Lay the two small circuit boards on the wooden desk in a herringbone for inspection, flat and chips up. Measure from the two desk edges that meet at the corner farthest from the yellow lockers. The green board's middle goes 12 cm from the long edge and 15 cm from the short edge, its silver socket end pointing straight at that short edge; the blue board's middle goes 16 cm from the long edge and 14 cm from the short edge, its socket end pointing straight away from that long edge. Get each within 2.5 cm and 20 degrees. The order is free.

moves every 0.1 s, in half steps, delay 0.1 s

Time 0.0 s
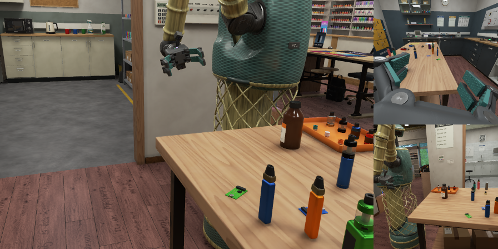C518 R498538535527514405407528477112e509419551

hold
R508502486e487488517
R518506464500500500496e478476534
R530512440504500502500e502478520
R539516421506498506497e535484496
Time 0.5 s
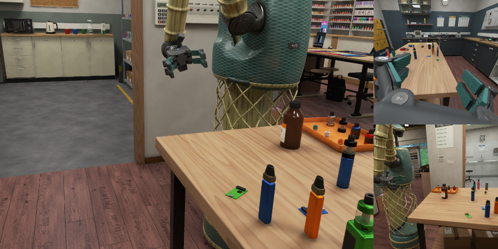C518 R501539529527514405407528477108e506417555

R545518408509498507500e555488483
R546520405512498509497e568488481
R545520408513496511500e574488479
R545518408511496510497e574492479
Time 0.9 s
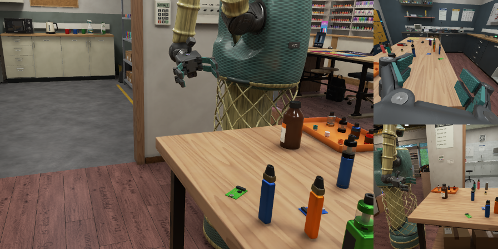C518 R510543509528522407406524477102e516414552

R546520405512498509500e575498478
R546520405513498511497e577498480
R544520406513498511500e575502481
R544520406512498509500e572508480
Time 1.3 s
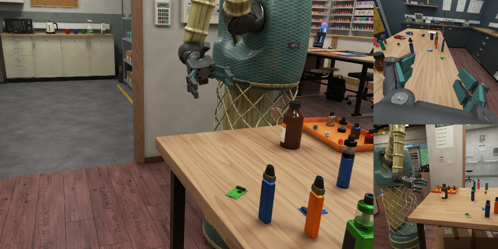C518 R520548488528532410405520477096e532413547

R546520405511498510497e569510480
R546520405512498512494e568514481
R544520406513498511500e565516480
R544520406512496509500e560520480
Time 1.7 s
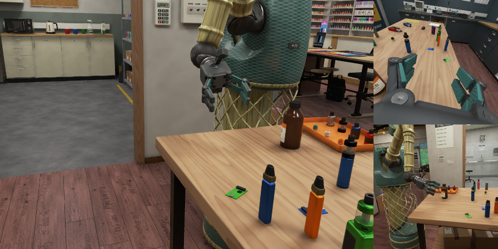C518 R530552466527542413404515477090e546416543

R544520406511496510500
R544520406512498512495
R544520406512498512500e546528479
R546520405512498509497e541532478
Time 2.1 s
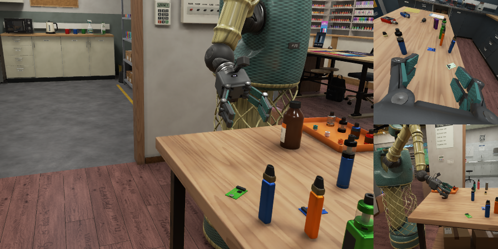C518 R539557445526551418404510475085e558421538

R544520406512498509500e532536476
R542522407511498510497
R544524406511498510500
R544528406512496512500
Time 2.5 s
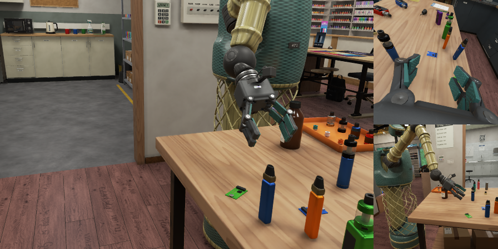C518 R549562424524560423404506474079e564429533

R542530410511496510500e496556470
R541534413510498508497
R536536420507498508500
R531534430505498504500
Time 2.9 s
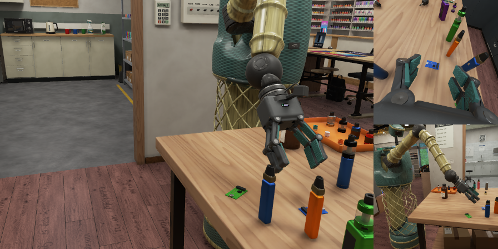C518 R559569404522567429404501472076e562441527

R522530447502500503500
R516524460
R513516476
R507508491
